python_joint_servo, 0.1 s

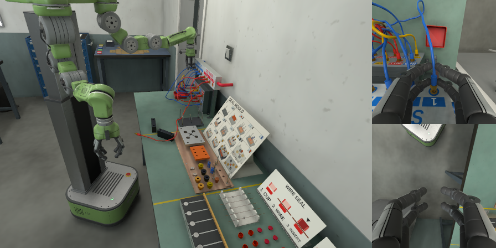R joints 35 -26 87 45 49 -132 -21, 405 -420 178, 0 0 -100, 82 57 0, 27, tips 18 -21 147, 18 21 146, -18 22 146, -18 -21 146. L joints 47 40 40 25 46 -126 -64, 491 635 255, 5 3 -100, -48 88 0, 2, tips 18 8 148, 18 -10 148, -18 -11 147, -18 12 147. Torso joints 803. Base. Camera 836 -1011 756, -17 83 -52, 97 24 6
right.servo_j([0.606, -0.462, 1.511, 0.780, 0.851, -2.311, -0.362])
right.gripper.move(0.027)
right.move_thumb(0.018, -0.021, 0.147)
right.move_index(0.018, 0.021, 0.146)
right.move_middle(-0.018, 0.022, 0.146)
right.move_ring(-0.018, -0.021, 0.146)
left.servo_j([0.826, 0.690, 0.706, 0.428, 0.798, -2.203, -1.112])
left.gripper.move(0.002)
left.move_thumb(0.018, 0.008, 0.148)
left.move_index(0.018, -0.010, 0.148)
left.move_middle(-0.018, -0.011, 0.147)
left.move_ring(-0.018, 0.012, 0.147)
torso.move(0.803)
base.move(0.000, 0.000, 0.000)

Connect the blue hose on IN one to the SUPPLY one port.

right.servo_j([0.604, -0.460, 1.510, 0.778, 0.850, -2.311, -0.360])
right.gripper.move(0.026)
right.move_thumb(0.018, -0.022, 0.147)
right.move_index(0.018, 0.022, 0.146)
right.move_middle(-0.018, 0.022, 0.147)
right.move_ring(-0.018, -0.022, 0.147)
left.servo_j([0.820, 0.757, 0.637, 0.407, 0.773, -2.165, -1.130])
left.gripper.move(0.000)
left.move_thumb(0.018, -0.009, 0.140)
left.move_index(0.018, 0.013, 0.137)
left.move_middle(-0.018, 0.008, 0.138)
left.move_ring(-0.018, -0.008, 0.138)
